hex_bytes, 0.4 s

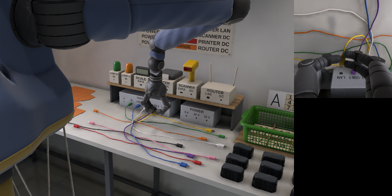R 46 599 1399, 1 99 14, -87 -6 48, 6, tips 0 -17 159, 15 11 160, -15 13 160. Base. Camera 662, 0 35 94, 100 0 0

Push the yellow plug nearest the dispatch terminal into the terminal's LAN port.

65C7FB9397E67FF75FFFF800800800800800800800800800800800800
